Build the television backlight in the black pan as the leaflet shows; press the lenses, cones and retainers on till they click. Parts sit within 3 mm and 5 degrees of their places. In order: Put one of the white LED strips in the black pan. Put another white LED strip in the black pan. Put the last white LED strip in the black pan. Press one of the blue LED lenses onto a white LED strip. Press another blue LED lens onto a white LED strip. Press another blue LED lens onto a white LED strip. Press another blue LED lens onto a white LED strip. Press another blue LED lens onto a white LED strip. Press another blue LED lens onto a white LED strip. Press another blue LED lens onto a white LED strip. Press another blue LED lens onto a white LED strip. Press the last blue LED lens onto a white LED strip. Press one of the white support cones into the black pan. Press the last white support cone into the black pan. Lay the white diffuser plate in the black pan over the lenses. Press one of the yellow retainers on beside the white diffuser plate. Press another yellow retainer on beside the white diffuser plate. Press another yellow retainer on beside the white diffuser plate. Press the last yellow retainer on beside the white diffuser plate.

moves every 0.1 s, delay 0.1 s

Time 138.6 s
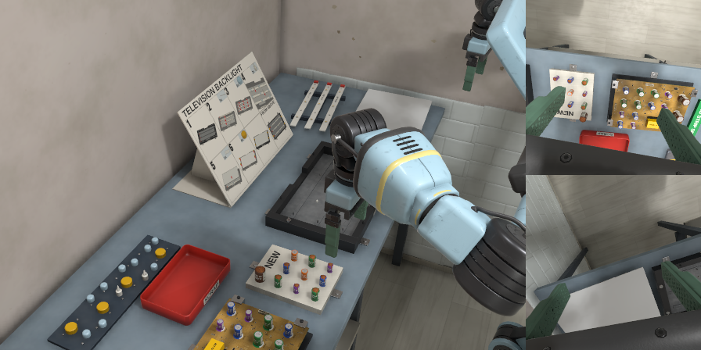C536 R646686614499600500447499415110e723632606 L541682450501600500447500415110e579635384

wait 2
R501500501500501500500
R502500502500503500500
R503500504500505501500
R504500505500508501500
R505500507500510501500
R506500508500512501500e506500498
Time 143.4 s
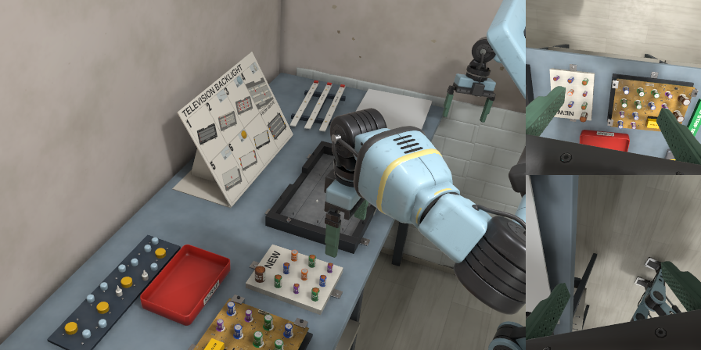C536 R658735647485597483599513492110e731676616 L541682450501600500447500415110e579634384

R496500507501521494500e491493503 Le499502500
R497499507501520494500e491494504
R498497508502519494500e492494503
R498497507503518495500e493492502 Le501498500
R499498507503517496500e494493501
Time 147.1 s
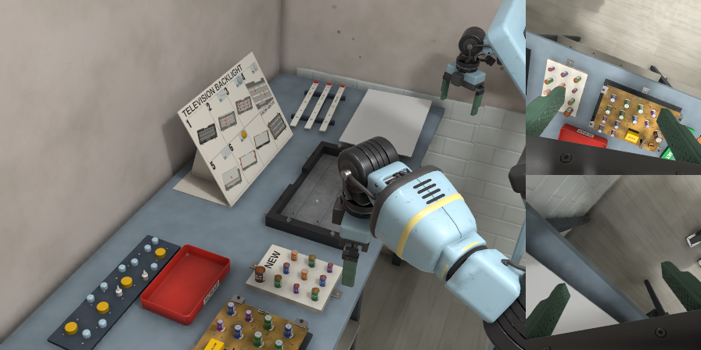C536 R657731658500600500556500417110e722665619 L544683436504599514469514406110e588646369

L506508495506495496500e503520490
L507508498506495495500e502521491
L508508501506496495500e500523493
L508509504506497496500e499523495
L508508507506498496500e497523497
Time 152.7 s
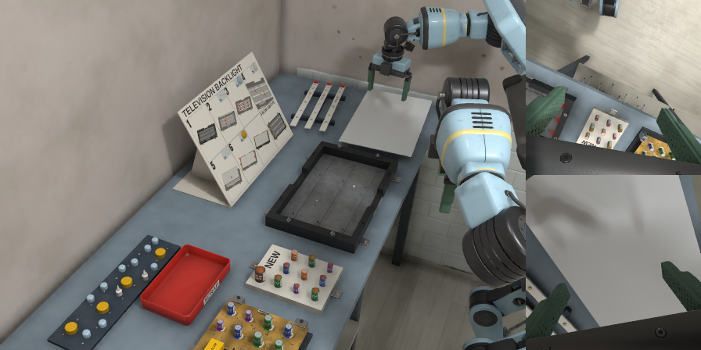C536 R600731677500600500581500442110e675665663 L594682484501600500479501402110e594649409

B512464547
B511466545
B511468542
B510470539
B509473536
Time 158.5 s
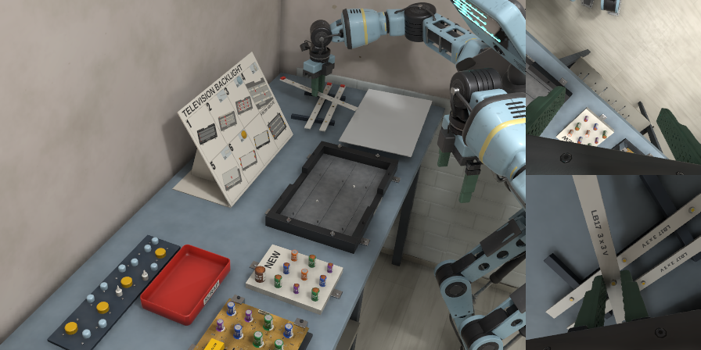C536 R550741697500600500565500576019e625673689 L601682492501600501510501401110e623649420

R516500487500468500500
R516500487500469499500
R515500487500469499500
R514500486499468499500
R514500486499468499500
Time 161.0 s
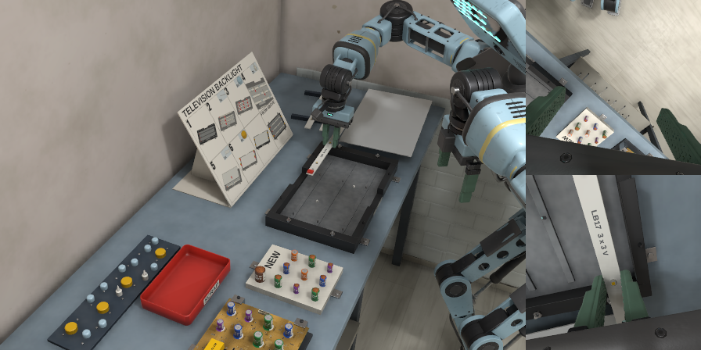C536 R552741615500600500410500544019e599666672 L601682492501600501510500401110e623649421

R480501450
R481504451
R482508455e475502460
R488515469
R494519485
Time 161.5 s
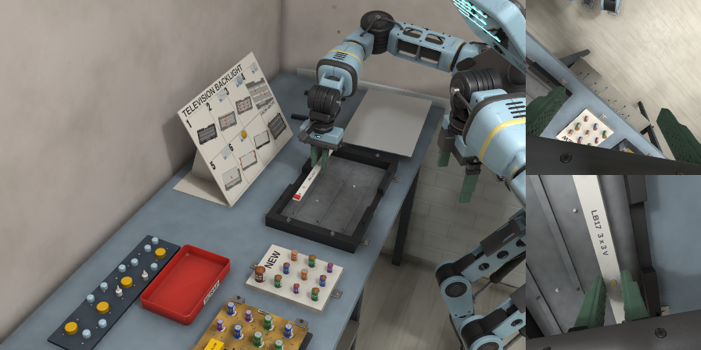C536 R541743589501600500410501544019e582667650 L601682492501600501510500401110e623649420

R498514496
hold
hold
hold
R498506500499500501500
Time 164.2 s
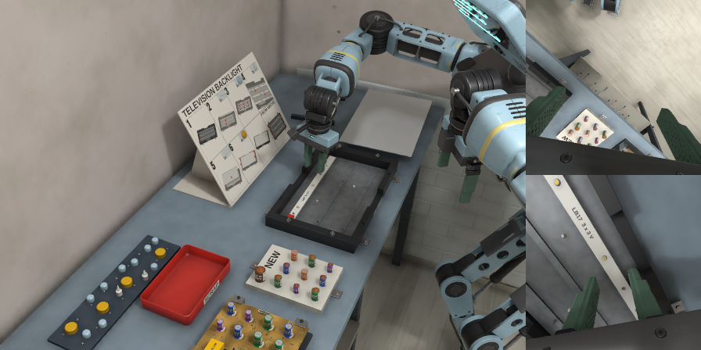C536 R539742591499600498431500572036e582666650 L601682492501600501510501401110e623649420

R506497544500533500500
R506499547500532500500
R507500548500532500500
R507500549500533500500e526499527
R506500548500533500500
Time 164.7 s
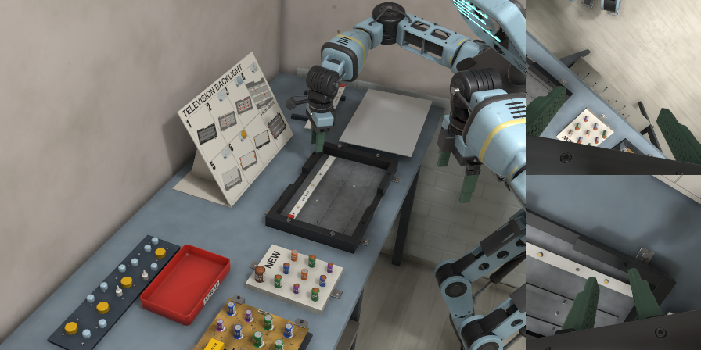C536 R543740615498600499485501599036e594666667 L601682492501600501510501401110e623649420

R506500548500533500500
R506500548500532500500
R506500548500532500500
R507500547500532499500
R507500547500533499500e523503514
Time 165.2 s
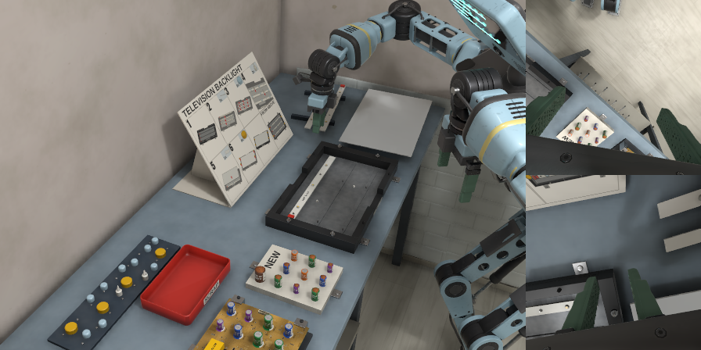C536 R546740641499600499545501589036e609668680 L601682492501600501510501401110e623650421

R506500548500532500500
R506500548501532500500
R507500548501533500500
R507500547500533500500
R507500548500532500500
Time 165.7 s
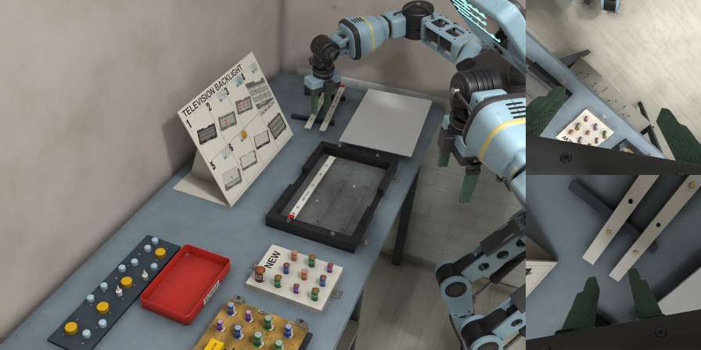C536 R549740667499600500589501546036e621671687 L601682492501600501510501401110e623650420

R506500548500532500500
R506500548501532500500
R506501545501532500500
R506502540500532500500
R505506533500525500500
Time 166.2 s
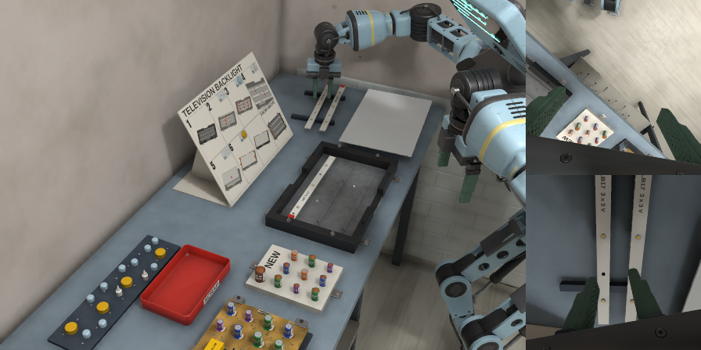C536 R552740693500600500599500487036e628673690 L601682492501600501510501401110e623650420

R503511523500514500500e497499500
R501511513501506500500
R500505505
hold
hold
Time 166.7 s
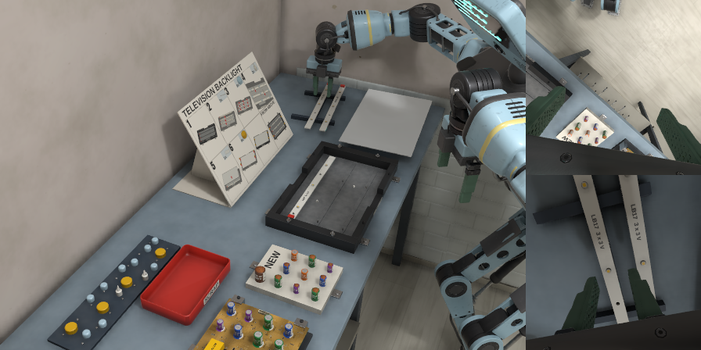C536 R554744702500600500595500468036e628674690 L601682492501600501510501401110e623649420

hold
R496509499
R493517499499499499500
R494518500
R497516500
R499515500
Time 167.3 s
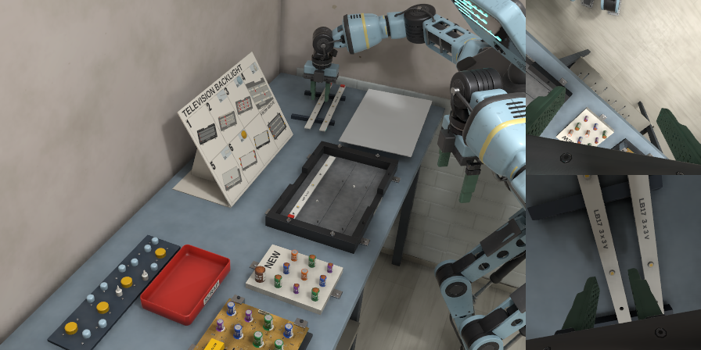C536 R551750702501600499595499468036e624674688 L601682492501600501510501401110e623649420

R500513500
R500508500
hold
hold
hold
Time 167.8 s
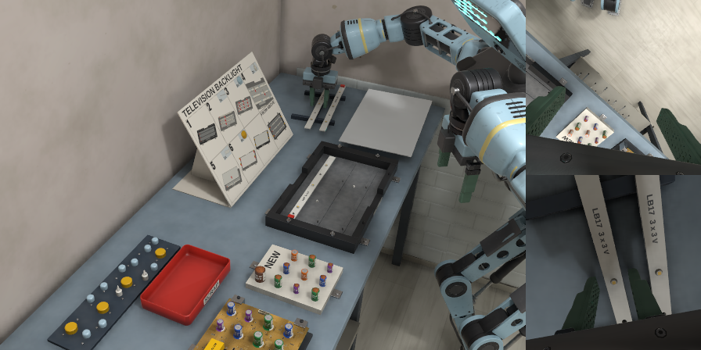C536 R551755702501600500595499468036e622675688 L601682492501600501510501401110e623649420

R500500500500500500464
hold
hold
hold
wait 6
R500494500
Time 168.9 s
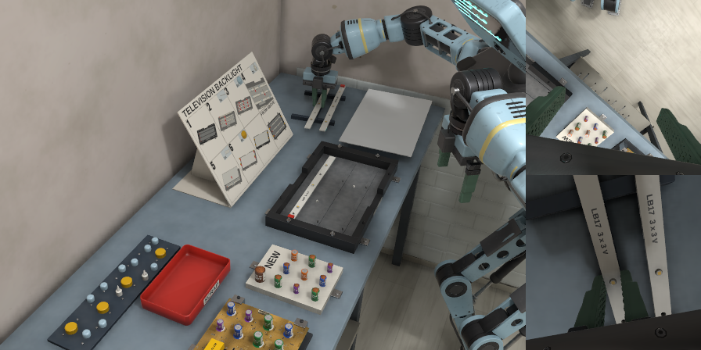C536 R551755702501600500595499468019e622675688 L601682492501600501510501401110e623649420

R500483500500498500500
R502473497500491500500
R505467492500481500500
R509470484500473500500
R514479474500469500500
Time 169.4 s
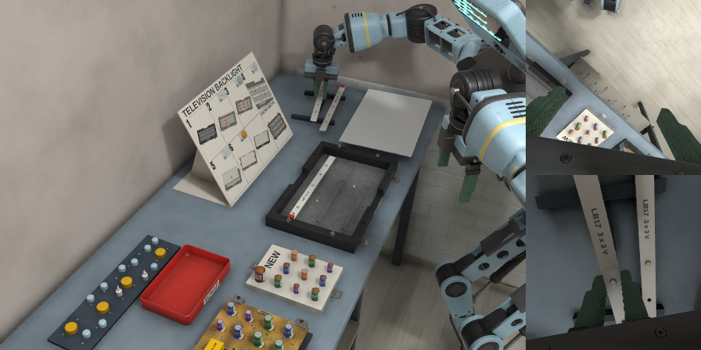C536 R552745700500600500599500483019e626674689 L601682492501600501510501401110e623649420

R519489465500468499500
R522496458499469499500
R520500454499470500500
R517501451499470500500
R512500450500471499500
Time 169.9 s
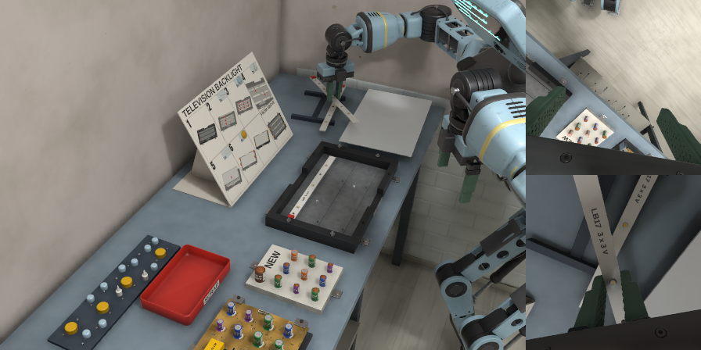C536 R562739680500600500592500540019e637675693 L601682492501600501510501401110e623649420

R508500451500472499500
R504501453499472499500
R500500456499470500500e482493495 Le501500500
R498500457499469500500e477491493
R496499457500469500500e473490491
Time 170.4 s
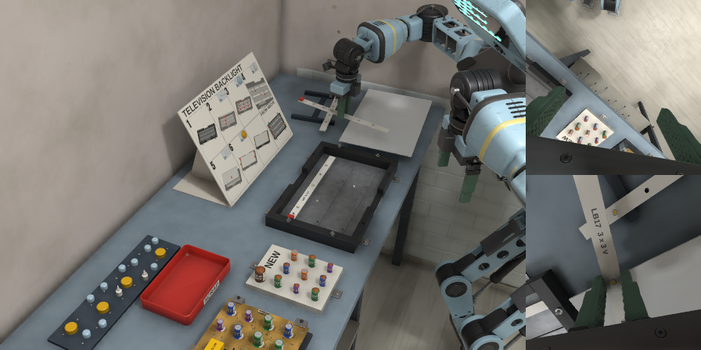C536 R566739655500600500557500582019e632674691 L601682492501600501510500401110e623649420

R495501454500469499500e469488488
R493500452499469500500e465487484
R492500451499469500500e462488480
R491500450500469500500e460489476
R491500449500469500500e460490473
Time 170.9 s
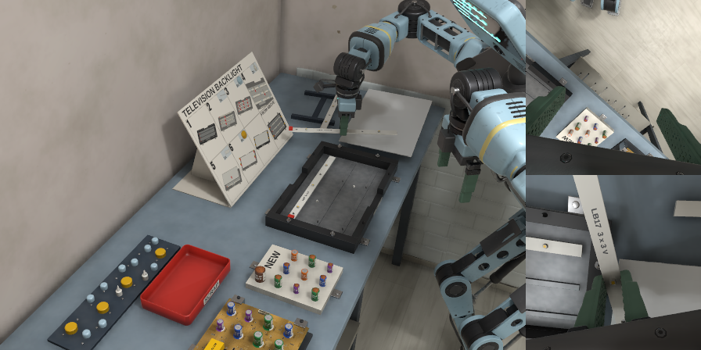C536 R563739629500600500501500600019e615668684 L601682492501600501510500401110e623649420

R491500449500469500500e461491469
R490499450499469500500e464492468
R491499450499469499500e465493464
R491499450500469500500
R491501450500469500500
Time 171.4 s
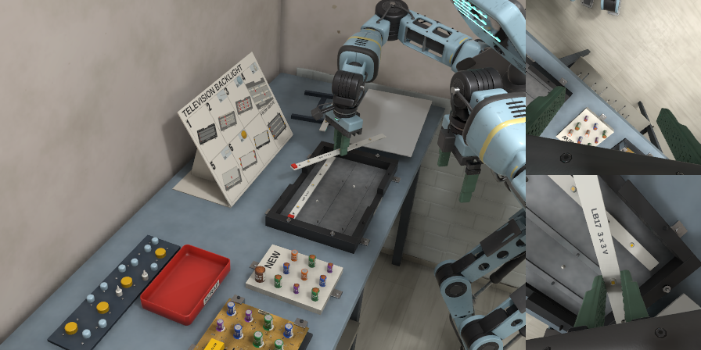C536 R559739602500600500445500583019e594663666 L601682492501600501510500401110e623649420

R491504453500470500500
R493510460499473500500
R495516472499481500500
R497521484500491500500
R499518493
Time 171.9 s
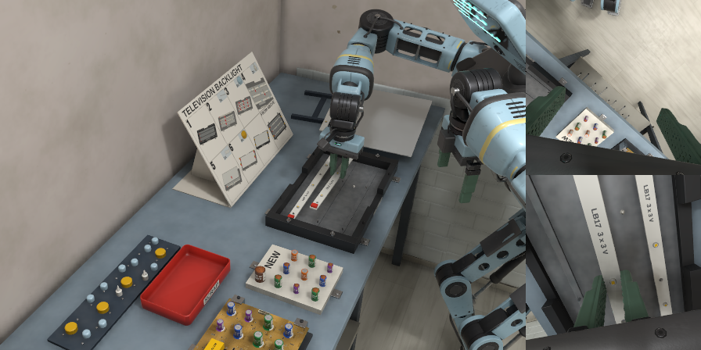C536 R555743579500600500411500546019e581665648 L601682492501600501510500401110e623649420

hold
R500501501
hold
R500500500
R500504500499500500500
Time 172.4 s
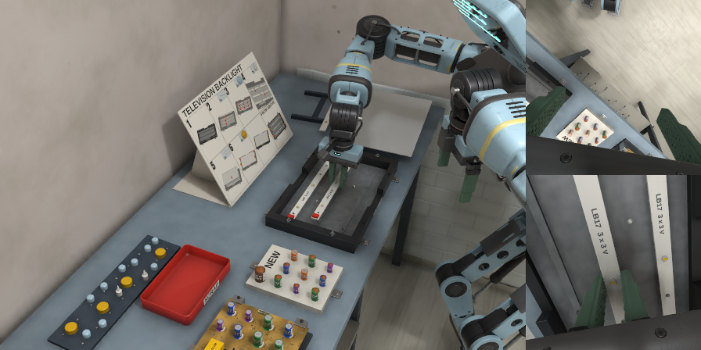C536 R554748578500600500410500544019e580667645 L601682492501600501510501401110e623649420

R500511500e500503501
R500515501499500501500e500503501
R500513501499500501500
R500510500
R500508500
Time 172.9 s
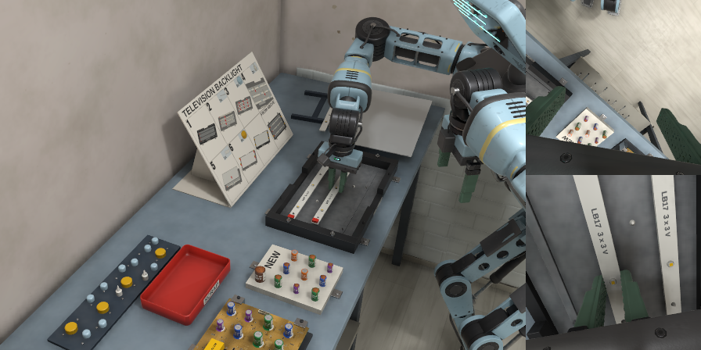C536 R554753578499600499410500544019e579669645 L601682492501600501510501401110e623649420

R500506500
R500503500
hold
hold
R500500500500500500517
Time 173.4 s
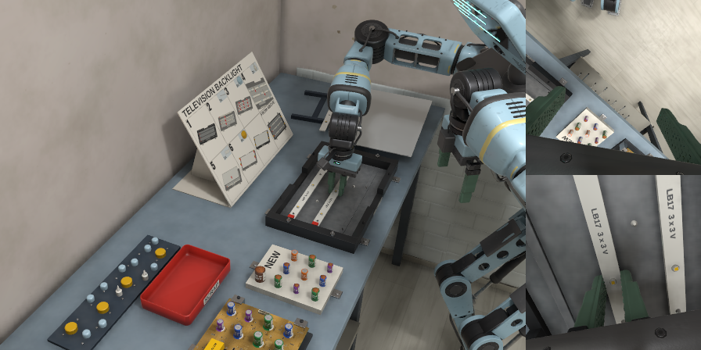C536 R554756578499600499410500544019e579671645 L601682492501600501510501401110e623649420

hold
hold
hold
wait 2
R500498500
R500488500500502500500
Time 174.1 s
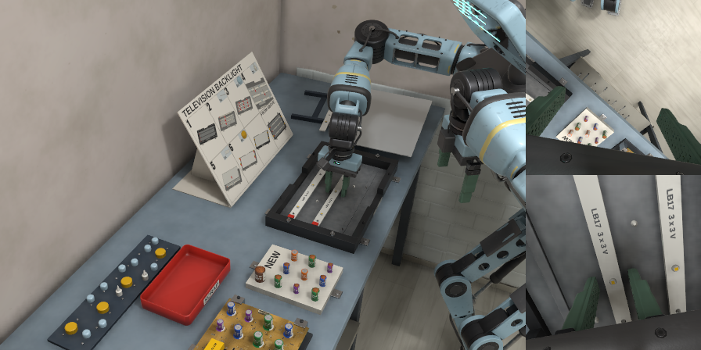C536 R554756578499600499410500544036e579671645 L601682492501600501510501401110e623649420

R500477501500505500500
R501470507500515500500
R502469514500526500500
R502477526500532500500
R502487535500533500500e519491529
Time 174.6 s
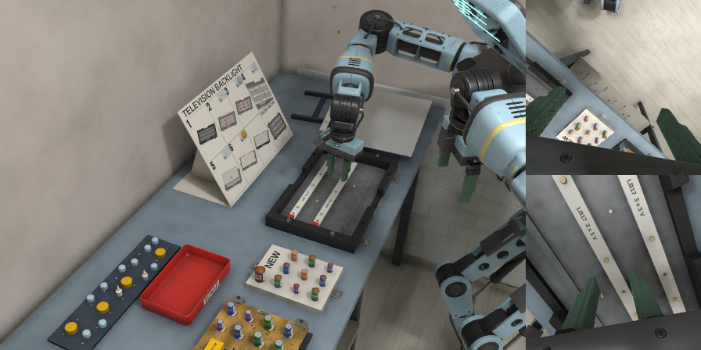C536 R555742582499600499426500567036e582665650 L601682492501600501510501401110e623649420

R503494544500533500500e523496533
R504498548500532500500e527501536
R504500550500533500500e530503536
R504501549500533500500e531504533
R504500549500532500500e531505529
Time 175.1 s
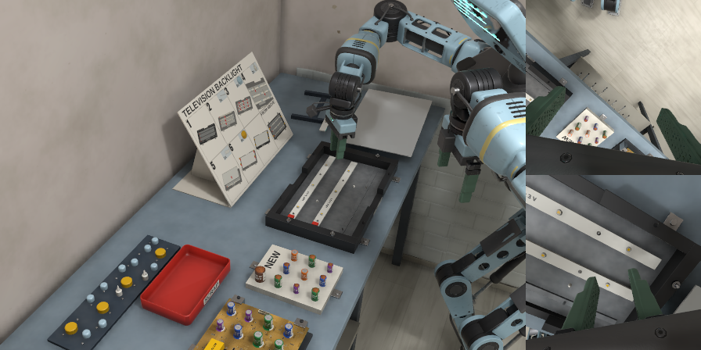C536 R556740607499600499480501598036e595664668 L601682492501600501510501401110e623649420

R504500550500532500500e533507528
R504500550500533500500e533508525
R504500550500533500500e533508522
R504500549500533500500e532508519
R505500549500533500500
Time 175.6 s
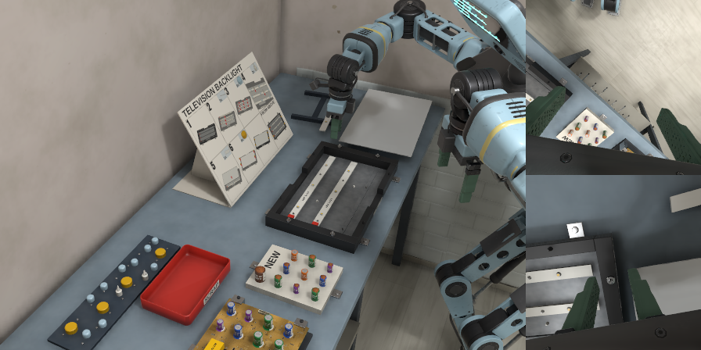C536 R558740634499600499540501591036e613668683 L601682492501600501510501401110e623649420

R505500549500532500500
R504500549500532500500
R504500550501532499500
R504500550501533499500
R504500549500533500500
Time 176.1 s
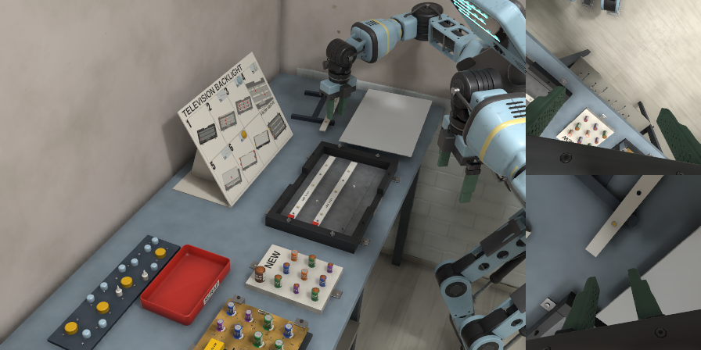C536 R561740661500600500586500551036e629673690 L601682492501600501510501401110e623649420

R504500549500532500500
R504500549501532500500
R504500548501532500500
R504502544500532500500
R503505538500530500500
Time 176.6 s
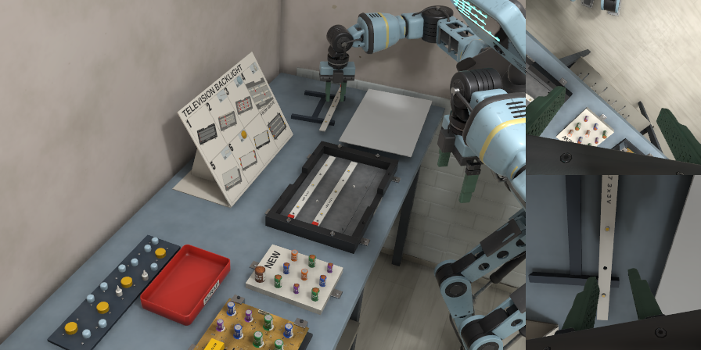C536 R563740687500600500600500492036e638676693 L601682492501600501510501401110e623649420

R502511527501519500500
R501515517501508500500
R500510508
R500504502
hold
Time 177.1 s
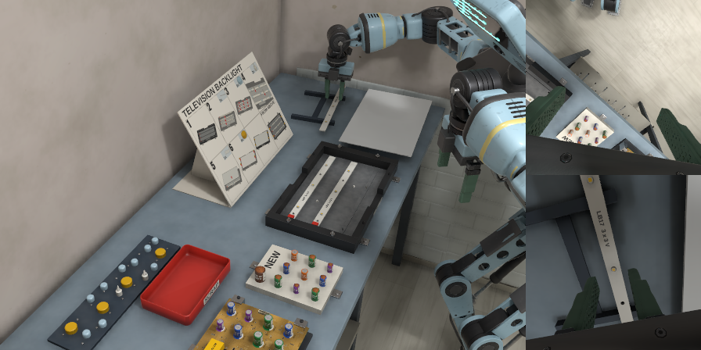C536 R563745698500600500595500468036e639677693 L601682492501600501510501401110e623649420

hold
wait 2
R500507500
R500514499
R499517499
R499516500
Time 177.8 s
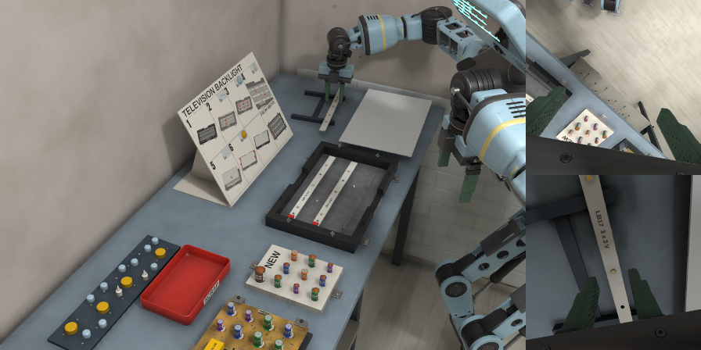C536 R563748698500600500595500468036e638677693 L601682492501600501510501401110e623649420

R500514500
R500511500
R500506500
hold
hold
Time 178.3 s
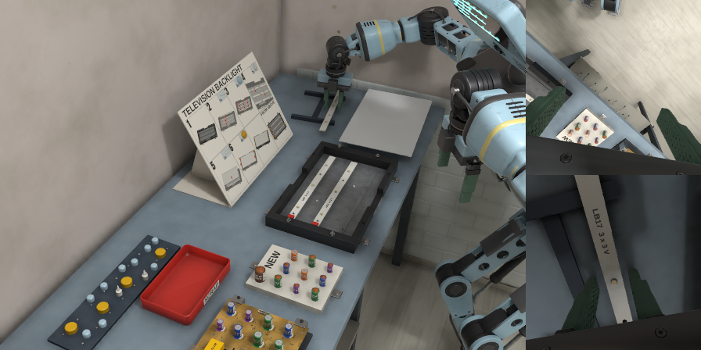C536 R563755698500600500595500468036e636677692 L601682492501600501510501401110e623649420

hold
R500500500499500500464
hold
hold
hold
hold
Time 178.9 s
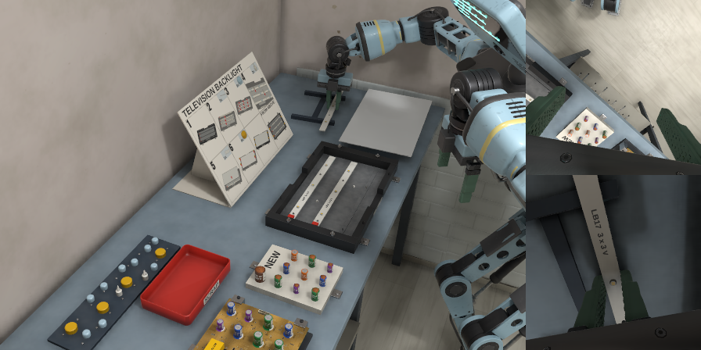C536 R563755698500600500595500468019e636677692 L601682492501600501510501401110e623649420

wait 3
R500494500
R500483500500499501500
R500473497500492500500
R501468491500480500500
R501471483500472500500
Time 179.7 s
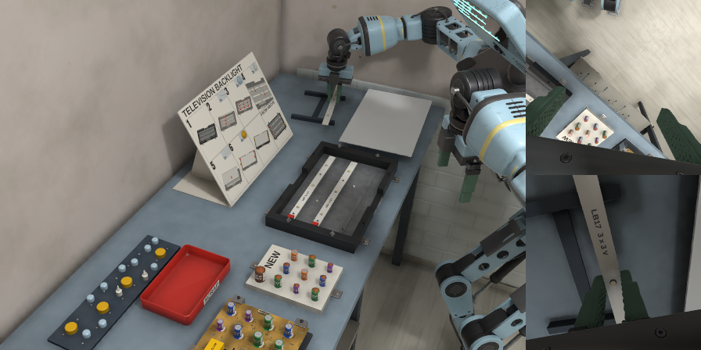C536 R563747697500600499597500477019e638677693 L601682492501600501510501401110e623649420

R501479472500470500500
R501488462500469499500
R502496455500469499500
R502500451500469500500
R502500450500469500500
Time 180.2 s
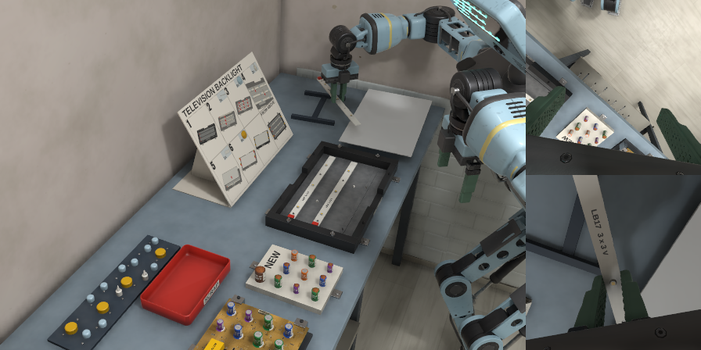C536 R564739678500600500594500534019e639676693 L601682492501600501510501401110e623649420

R502500450499469499500
R502500451499469499500
R502500450500470500500e481493495 Le500501500
R503500450500470500500
R502499451500469500500
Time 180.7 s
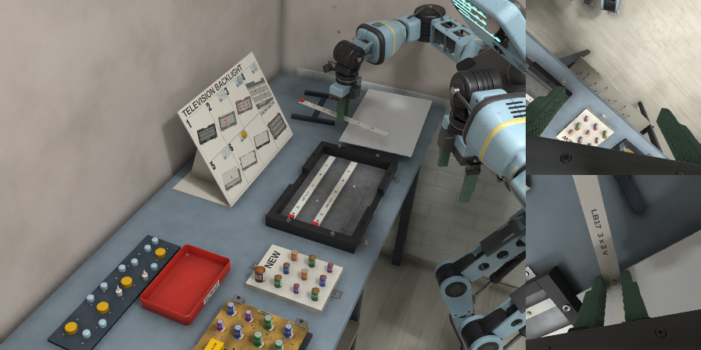C536 R566739651500600500560500580019e632675691 L601682492501600501510500401110e623649420

R502501450499469499500
R502500450499469500500
R502499450500469500500
R502500450500469500500e464492480
R502500450499470500500e464491478
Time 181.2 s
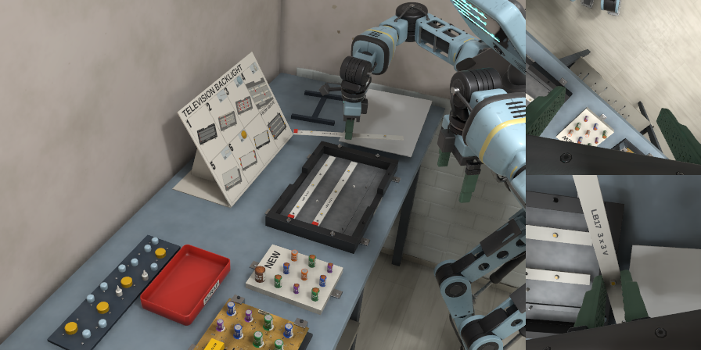C536 R567739623500600500504500600019e615671684 L601682492501600501510500401110e623649421

R502500451499470499500e464492474
R503500450500469499500e463493470
R502500450500469500500e464494467
R502499450500469500500e466494465
R502499450500469500500
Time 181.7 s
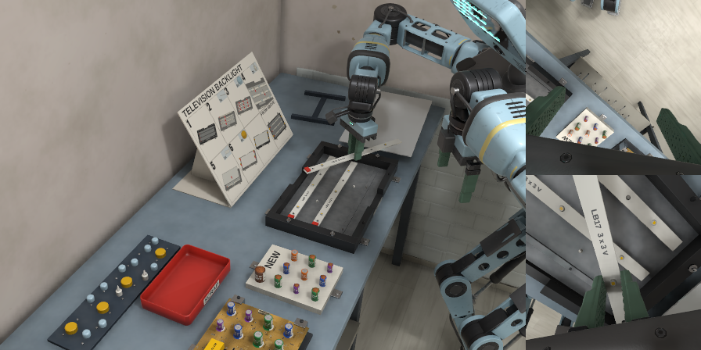C536 R569739596500600500449500586019e596667669 L601682492501600501510500401110e623649420

R502500450500469500500
R502504455499471500500
R502511461499474500500
R501517472500482500500
R500521485500492500500e491508482
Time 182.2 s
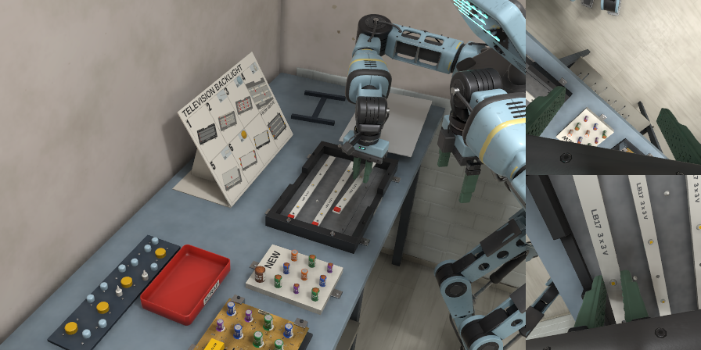C536 R570742573500600500412500548019e581667648 L601682492501600501510500401110e623649420

R500518494
hold
R500501500
hold
hold
R501508500
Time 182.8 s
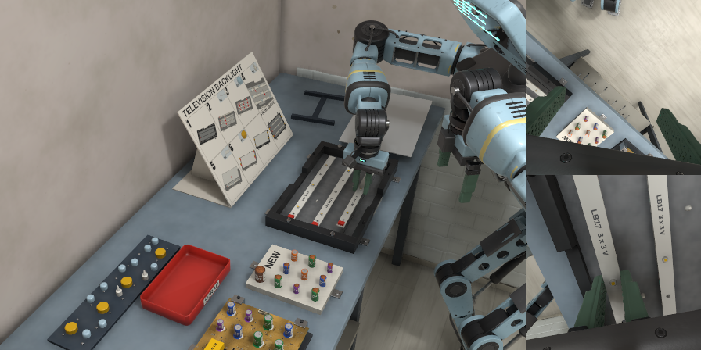C536 R570748570500600500410500544019e578670643 L601682492501600501510501401110e623649420

R501515500499500501500
R500516501
R500512501
R500509500
R500508500
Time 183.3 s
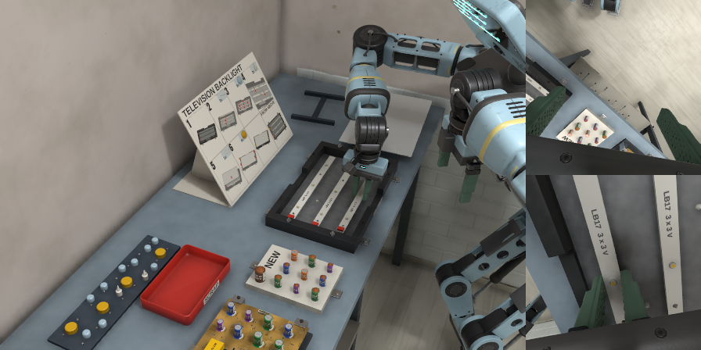C536 R570754570499600499410500544019e578674643 L601682492501600501510501401110e623649420

R500505500
hold
hold
R500501500500500500517 L496503491500500500460
L492506481500500500460
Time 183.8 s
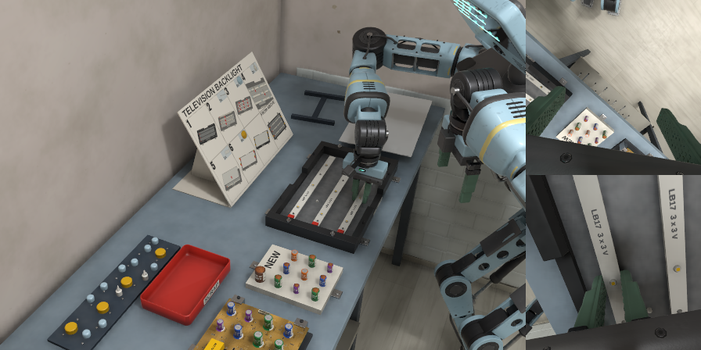C536 R570756570499600499410500544019e578675643 L601682492501600501510501401110e623649420

L487510468500500500460
R500498500 L484512459500500500460
R500489500 L482514454500500500460
R499478500 L481515451499500501466
R499467504 L480515451e524513487
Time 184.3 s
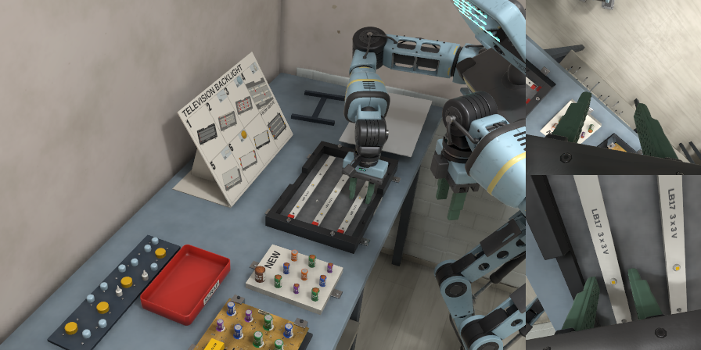C536 R570754570499600499410500544036e578674643 L593688475501600501510501401045e632658412

R499459509e508475514 L480515451
R497457518e512475520 L480515451
R495459526e517480527 L480515451
R495464532500500499500e520486529 L480515451
R494464534e523486531 L480514451499500501500
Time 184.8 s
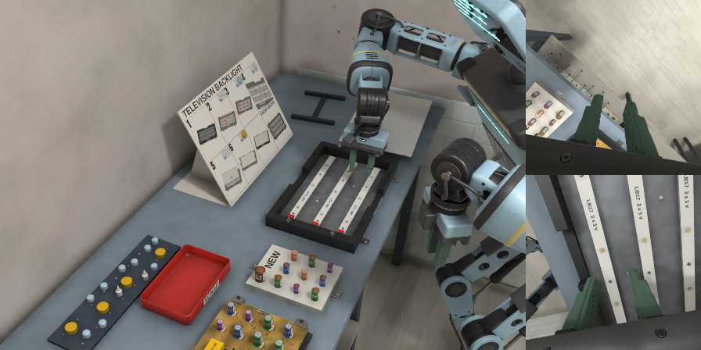C536 R569734577499600499410499544036e583664652 L583696448501600501510501401026e643665406

R494466536e524489529 L480515451
R494466536e524491526 L480515451499500501500
R494467534e523490522 L479514452
R495470532501500499500e520493518 L479515451
R496476525 L479514451499500501500
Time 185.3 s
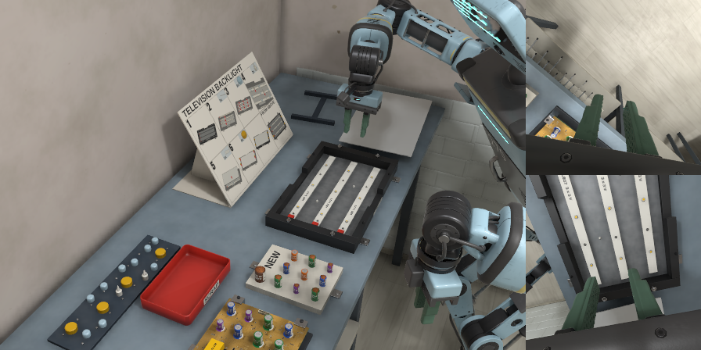C536 R566715596499600498410500544036e597657667 L572704422501600501510501401026e645669406

R497484517 L480515452
R498492508 L480514455499500501500
L481512458
R500500500 L485509468
L490505479499500501500
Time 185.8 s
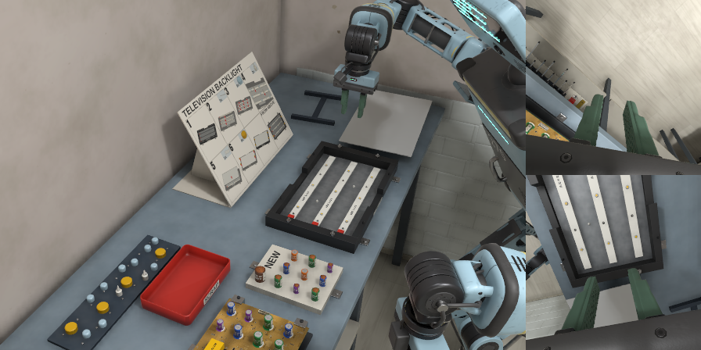C536 R564707604500600499410500544036e601656672 L562711397501600501510501401026e637670408

R500500500 L494502491
L497500498
hold
hold
hold
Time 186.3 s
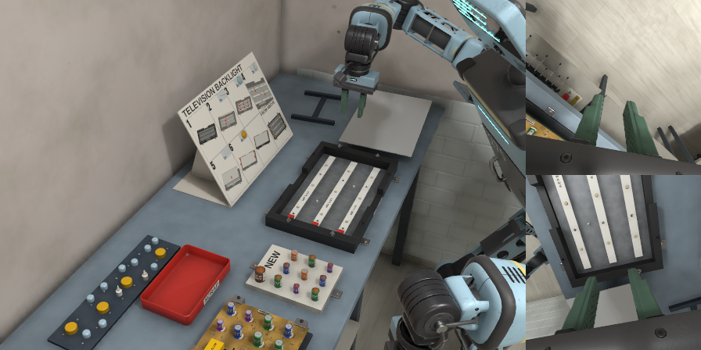C536 R564707604500600499410500544036e601656672 L559713391500600500510500401026e633670410

hold
B500502497
B500504493
B500507488
B501511483
B501514478
B501517473
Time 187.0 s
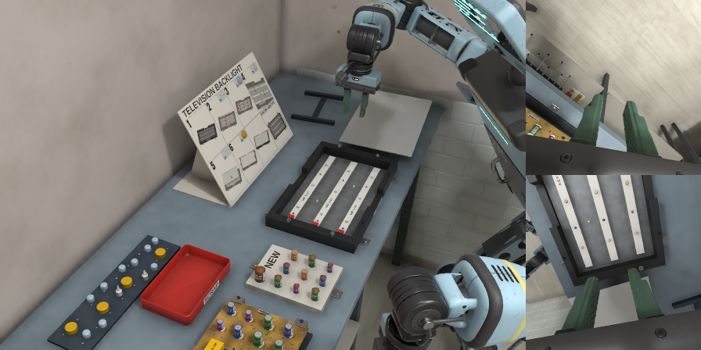C536 R566707605500600499412500547036e606656671 L554713393500600500507500400026e629670409

B502519469
B502522465
B502524460
B502527456
B503529453
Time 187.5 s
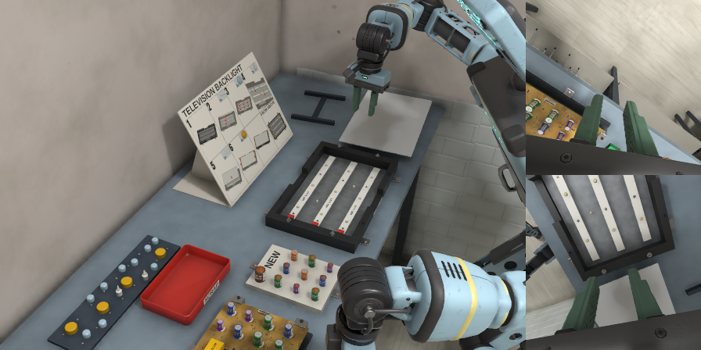C536 R574707608499600499418500558036e621656669 L535713398500600500494500400026e612670405

B503531450
B503532447
B504534444
B504536442
B504537440
